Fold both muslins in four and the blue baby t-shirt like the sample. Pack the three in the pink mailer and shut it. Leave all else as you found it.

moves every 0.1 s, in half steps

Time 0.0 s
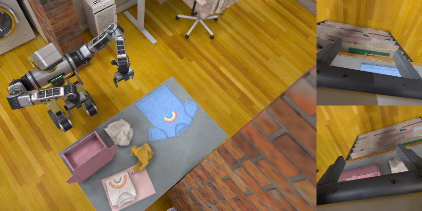C565 R410847399500600500580500560110e339806389 L472859455500600500580500560110e456815525

hold
R500498500 L500496500
R500490500e500488500 L500488500e500488500
R500478500e500476500 L500478500e500476500
R500466500e500466500 L500468500e500466500
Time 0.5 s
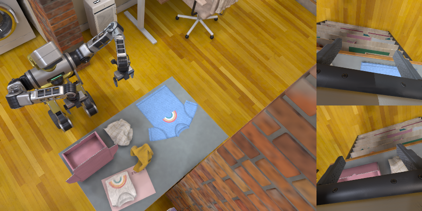C565 R410844399500600500580500560110e339804389 L472856455500600500580500560110e455813524

R500458500e500462500 L500460500e500462500
R500450500e500458502 L500450500e498456498
R500452500e500458502 L500452500e498456498
R500458500e500458500 L500456500e500458500
R500458500e500458500 L500458500e500458500
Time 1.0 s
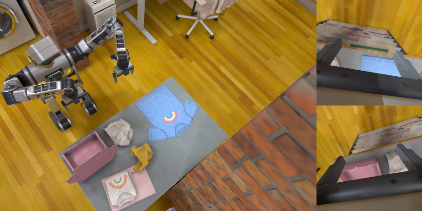C565 R410831399500600500580500560110e340793389 L472843455500600500580500560110e455801524

R500456500e500458500 L500458500e500458500
R500456500e500458500 L500456500e500458500
R500462500e500458500 L500460500e500460500
R500462500e500460500 L500462500e500460500
R500462500e500460500 L500462500e500460500
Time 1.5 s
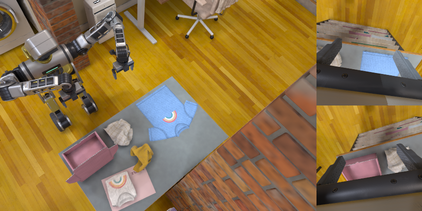C565 R410820399500600500580500560110e339781389 L472832455500600500580500560110e455790524

R500460500e500460500 L500460500e500460500
R500458500e500460500 L500460500e500460500
R500458500e500460500 L500460500e500460500
R500462500e500460500 L500460500e500460500
R500462500e500460500 L500460500e500460500
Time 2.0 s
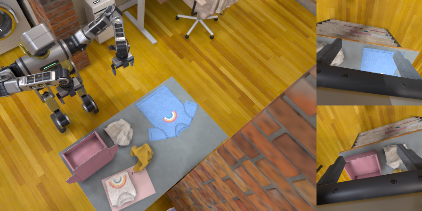C565 R409809399500600500580500560110e340770389 L472821455500600500580500560110e455779524

R500460500e500460500 L500460500e500460500
R500460500e500460500 L500462500e500460500
R500460500e500460500 L500462500e500460500
R500466500e500462498 L500464500e502462500
R500474500e499464494 L500472500e504466501
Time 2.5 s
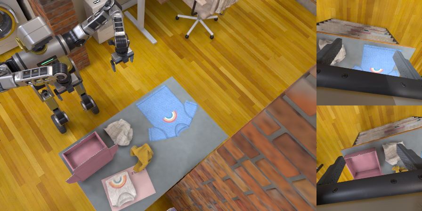C565 R409799399500600500580500560110e339759389 L472810455500600500580500560110e455768524

R500486500e499476496 L500486500e502478502
hold
hold
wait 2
R500498500
B500500501
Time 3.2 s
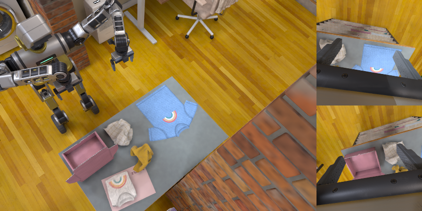C565 R409798399500600500580500560110e339756389 L472810455500600500580500560110e455765525

B500500506
B501500515
B502500524
R502500502 B503500533
L500500502 B503500541
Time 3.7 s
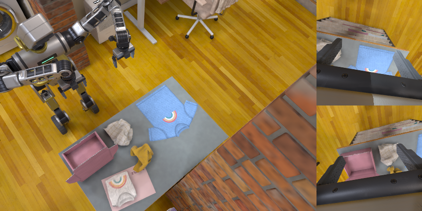C565 R415797403500600500576500565110e346756388 L474809463500600500576500565110e452765531

B504500548
B504500554
B505500561
B505501567
L500500502 B505501572
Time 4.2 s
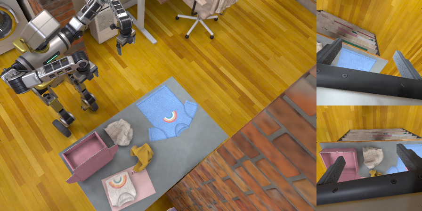C565 R431797418500600500560500580110e367756388 L476809490500600500560500580110e440766551

B505500575
R500500502 B506500578
B507500580
B506501581
B506501581
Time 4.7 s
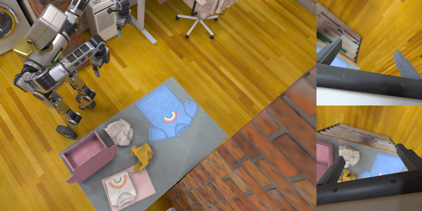C565 R448798444500600500534500594110e395756396 L469810525500600500534500594110e416766574

B506501581
B506500579
B506500576
B505500572
B505500567
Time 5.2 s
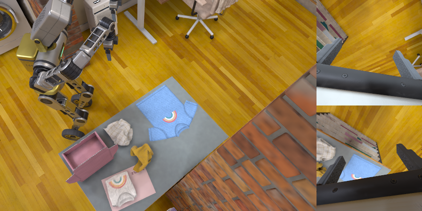C565 R455798472500600500505500600110e419756412 L452810557500600500505500600110e388766588

B505500561
B504500555
B504501549
R500498498 B503501541
L502500500 B503500533
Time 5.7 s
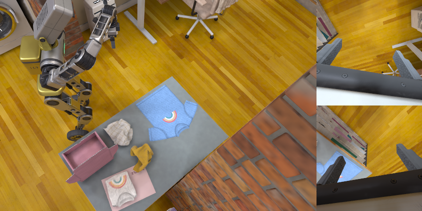C565 R456797493500600500485500599110e432756426 L435810575500600500485500599110e366766592

B502500525
B501500516
R500500498 L502500498 B500500507
B505500501
B514500499
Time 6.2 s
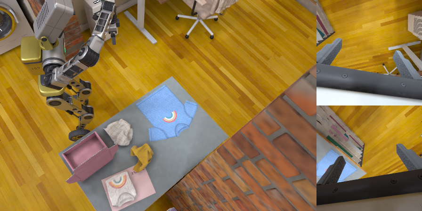C565 R455797498501600500480500598110e436756430 L431809578500600500480500598110e362765593

L502500502 B526500500
B538500500
B548500500
B556500500
B561500500
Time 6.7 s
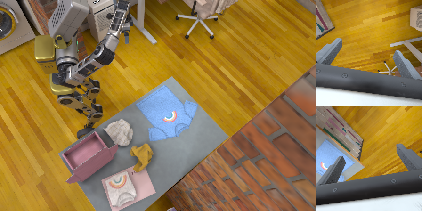C565 R477797502501600500480500598110e457756434 L452809583500600500480500598110e383765597

B564500499
B564500499
B563500499
L500500500 B559500500
B554500500
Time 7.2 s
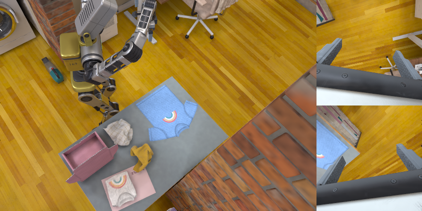C565 R511797509500600500480500598110e490756441 L487809590500600500480500598110e417765604

B546500500
B536500499
B525500499
B513500500
hold
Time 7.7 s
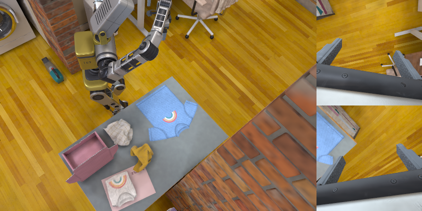C565 R529798512500600500480500598110e508756444 L505810593500600500480500598110e434765607

hold
B501500500
B504500500
B505500500
B506500500
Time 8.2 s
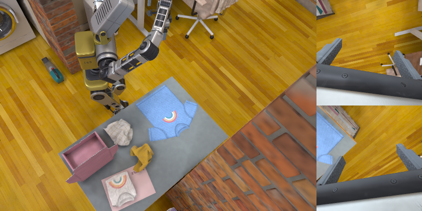C565 R529797513500600500480500598110e508756445 L505809593500600500480500598110e435765608

B506500500
B507500500
B508500500
B509500500
B509500500
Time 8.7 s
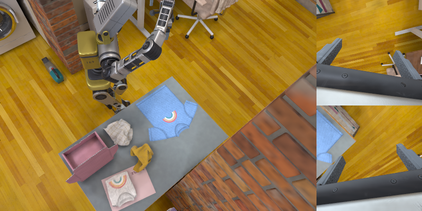C565 R533797513500600500480500598110e512756445 L509809594500600500480500598110e439765608

B509500500
B509500500
B510500500
B511500500
B511500499
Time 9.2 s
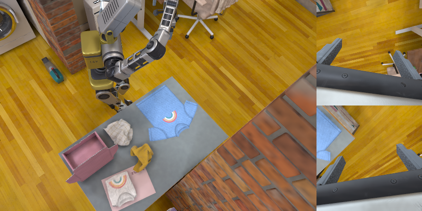C565 R538797514500600500480500598110e518756447 L514809595500600500480500598110e444765610

B511500499
B510500500
B510500500
B510500500
B510500500
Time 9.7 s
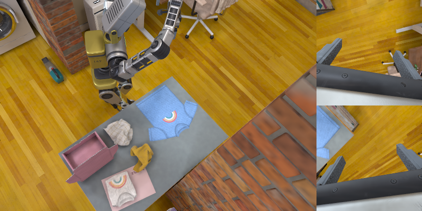C565 R544797515500600500480500598110e523756448 L520809596500600500480500598110e450765611

B510500500
B509500500
B508500500
B507500500
B507500500
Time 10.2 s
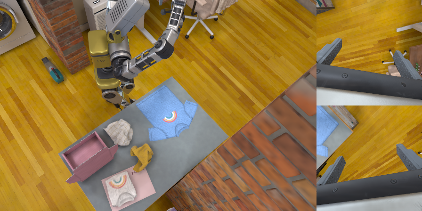C565 R549797516500600500480500598110e528756448 L525809597500600500480500598110e455765612

B506500500
B505500500
B504500500
hold
B502500500
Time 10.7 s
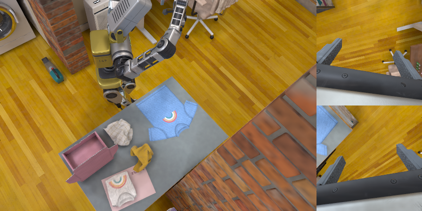C565 R551797517500600500480500598110e530756449 L527809598500600500480500598110e457765612

hold
hold
hold
B501500500
B502500500
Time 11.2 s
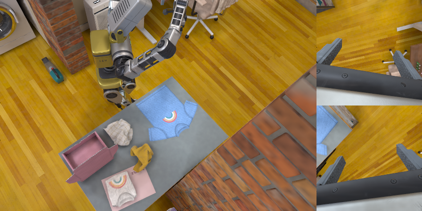C565 R551797517500600500480500598110e531756449 L527809598500600500480500598110e458765612

B503500500
B504500500
B504500500
B504500500
B504500500
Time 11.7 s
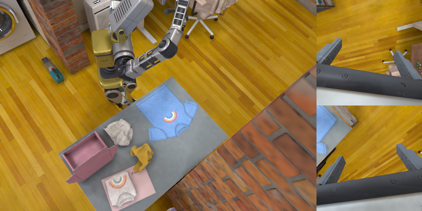C565 R553797517500600500480500598110e533756449 L529809598500600500480500598110e460765613

B505500500
B505500500
B505500500
B505500500
B506500500
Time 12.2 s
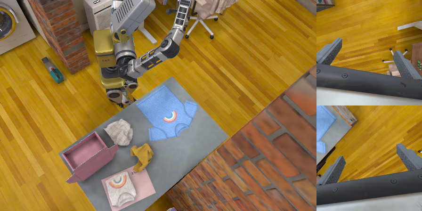C565 R556797518500600500480500598110e535756450 L532809599500600500480500598110e462765613

B505500500
B505500500
B504500500
B504500500
B504500500
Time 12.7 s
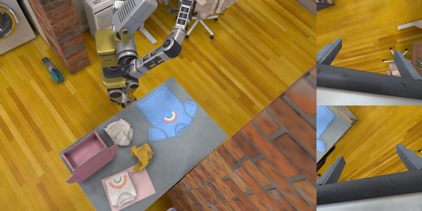C565 R558797518500600500480500598110e538756451 L535809599500600500480500598110e465765614

B504500500
hold
B502500500
hold
hold
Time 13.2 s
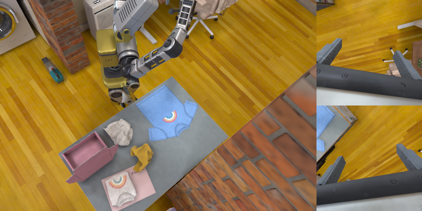C565 R560797519500600500480500598110e539756451 L536809599500600500480500598110e466765614

hold
B500500498
B501500496
B501500495
B501500494
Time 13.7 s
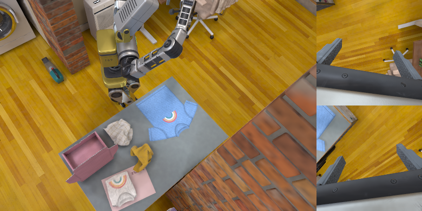C565 R560797518500600500481500598110e539756450 L537809599500600500481500598110e468765614

B500500492
B500500490
B501500489
B501500488
B501500487
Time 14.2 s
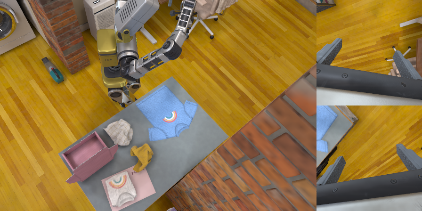C565 R561797514500600500485500599110e538756447 L541809596500600500485500599110e472765614

B501500486
B502500485
B502500484
B501500483
B501500483
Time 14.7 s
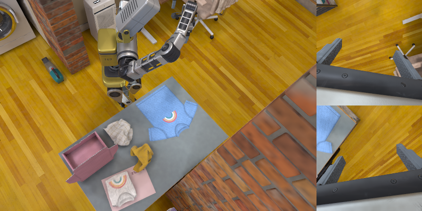C565 R563797508500600500491500600110e535756443 L548809591500600500491500600110e480765613

B501500482
B502500482
B502500483
B501500483
B501499483
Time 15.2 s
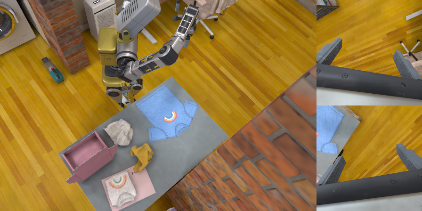C565 R565797502500600500497500600110e533756438 L555809585500600500497500600110e489765612

B501499484
B501500485
B501501485
B502500486
B501500488
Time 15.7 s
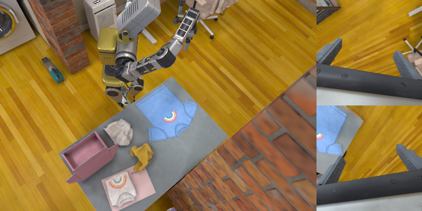C565 R565797496500600500503500600110e530756434 L561809580500600500503500600110e496765610

B501500489
B501500490
B501500491
B500500493
B500500495
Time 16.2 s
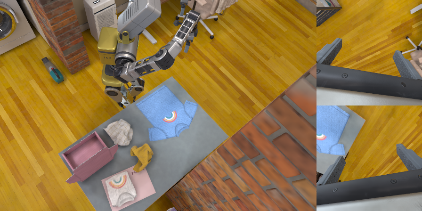C565 R566797492500600500507500600110e528756432 L564809576500600500507500600110e501765609

B500500496
hold
B501500497
B501500487
B502500472
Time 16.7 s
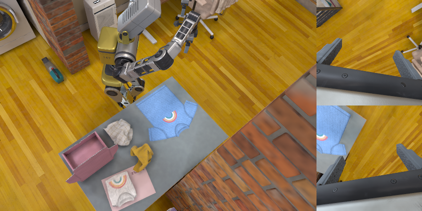C565 R566797490500600500509500600110e527756431 L566809574500600500509500600110e503765608

L502500498 B504500458
R501500496 L501500496 B505500446
B505499436
L500500498 B505499431
R498500498 L500498498 B506500430
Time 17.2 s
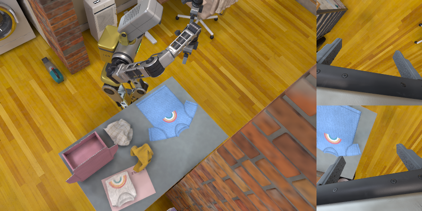C565 R565797468500600500530500596110e514756418 L583809550500600500530500596110e528765597

B506500431
B505500437
B504500446
B503500458
B502500472
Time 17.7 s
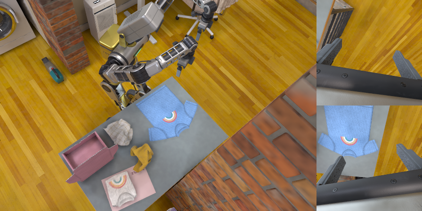C565 R559797446500600500550500587110e499756409 L595809523500600500550500587110e552765580

R502500502 B501500487
R501500504 L499500504 B501500496
R501500504 B500500499
B500500497
B500500495
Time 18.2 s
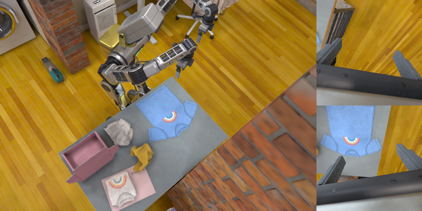C565 R558797444500600500552500585110e497756408 L596809519500600500552500585110e554765577

B501500494
B501500492
B501500490
B501500489
L500500500 B501500489
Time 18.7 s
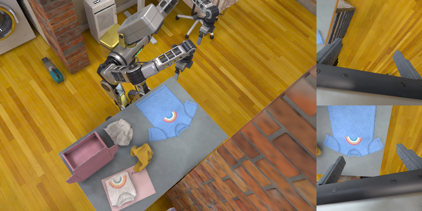C565 R557797441500600500555500584110e494756407 L597809515500600500555500584110e557765574

B501500488
B501500486
B501500485
B501500484
B501500484
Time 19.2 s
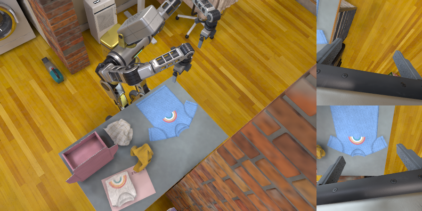C565 R554797436500600500559500580110e490756406 L598809508500600500559500580110e562765569

B502500483
B502500483
B502500483
B501500483
B501500482
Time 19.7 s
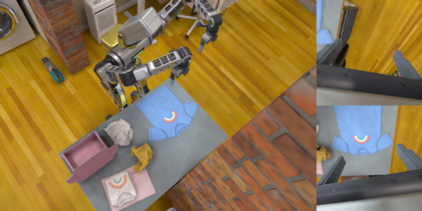C565 R551797430500600500564500576110e485756404 L600809499500600500564500576110e568765563

B501500482
B502500483
B502500484
B501500484
B501500484
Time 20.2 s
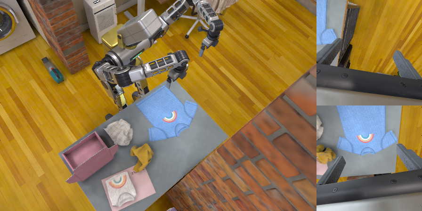C565 R548797425500600500569500572110e480756403 L600809490500600500569500572110e572765556

B501500485
B501500486
B501500487
B501500488
B501499489
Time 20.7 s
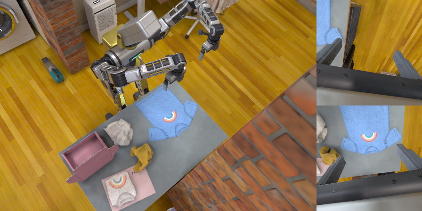C565 R544797421500600500573500568110e476756402 L600809483500600500573500568110e576765550

B501499491
B501500492
B500501493
B500500495
B500500497
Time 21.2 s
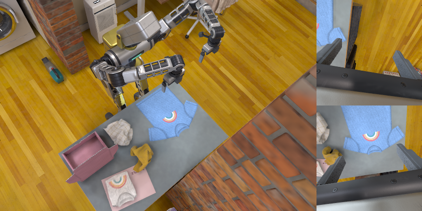C565 R543797418500600500575500566110e473756402 L600809479500600500575500566110e578765547

B501500498
hold
hold
hold
hold
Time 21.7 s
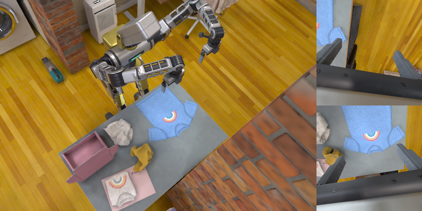C565 R542797418500600500575500566110e473756402 L600809479500600500575500566110e578765546

hold
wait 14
R500500502
R503502506504500499500
R506504515510500497500
R510504525514500496500e497502496
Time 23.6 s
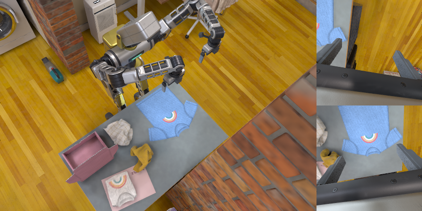C565 R543798420502600504575496566110e473757401 L600809479500600500575500566110e578765546

R511504535519500493500e498500498
R515504544525500492500e497502496
R518502552531502491500e499506492
R521498562537504490500e499508490
R522490569543506490500e499508490
